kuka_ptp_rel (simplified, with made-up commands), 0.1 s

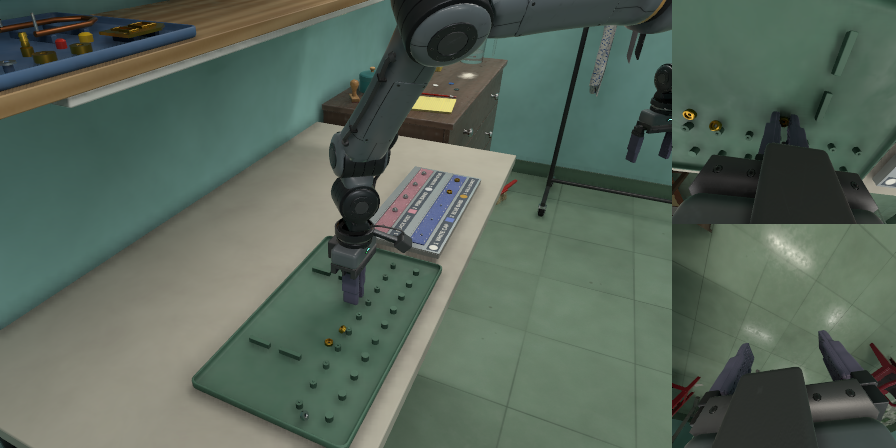R joints 17 1 3 84 -1 -101 -2, 527 -268 76, 0 0 -100, 0 -100 0, 94. L joints 3 90 -59 87 -34 3 139, 215 637 19, 0 0 -100, 77 -64 0, 14. Torso joints 510. Base. Camera -502 835 627, 83 -19 -52, -23 -97 -1

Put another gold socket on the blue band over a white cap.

L: PTP_REL {A1 -0.02, A2 1.50, A3 0.02, A4 1.41, A5 0.01, A6 0.30, A7 0.71}
L: GRIP(8.0)
